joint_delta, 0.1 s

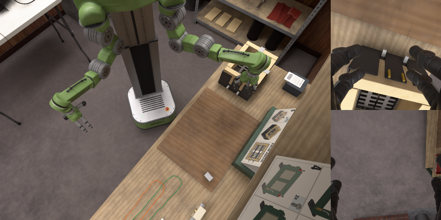R joints 42 -23 90 49 67 -156 -3, 374 -462 156, 0 0 -100, 89 46 0, 126, tips 18 -74 147, 18 74 147, -18 74 147, -18 -74 147. L joints 38 18 80 15 62 -150 75, 480 513 230, 0 0 -100, -62 -78 0, 59, tips 19 37 147, 18 -38 147, -18 -38 147, -18 38 147. Torso joints 727. Base. Camera 943 -63 1305, -39 8 -92, 28 96 -3

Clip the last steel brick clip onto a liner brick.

L443546450501495506442501i500500500m500499501r500501501 B500500500
